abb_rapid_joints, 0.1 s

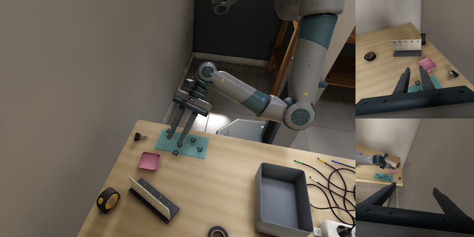R joints 40 17 -27 142 -128 89 -4, 509 23 442, 46 77 -43, 88 -36 30, 128. L joints -7 29 4 120 -14 -94 -110, 465 574 111, 32 67 -67, 92 -39 6, 32. Torso joints 898. Camera 362 1061 739, 13 -68 -72, -98 -18 -1
T_ROB_R: MoveAbsJ [40.2,17.3,-27.2,142.1,-128.0,89.3,-4.0], vmax, fine, tool0;
T_ROB_R: g_MoveTo 128.0;
T_ROB_L: MoveAbsJ [-6.8,29.5,4.0,120.2,-14.2,-94.3,-110.1], vmax, fine, tool0;
T_ROB_L: g_MoveTo 32.0;
Set_torso [897.8];

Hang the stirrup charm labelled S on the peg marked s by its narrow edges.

T_ROB_R: MoveAbsJ [40.2,17.3,-27.2,142.2,-128.0,89.3,-4.0], vmax, fine, tool0;
T_ROB_L: MoveAbsJ [-0.5,23.7,1.7,109.8,-19.7,-99.3,-105.4], vmax, fine, tool0;
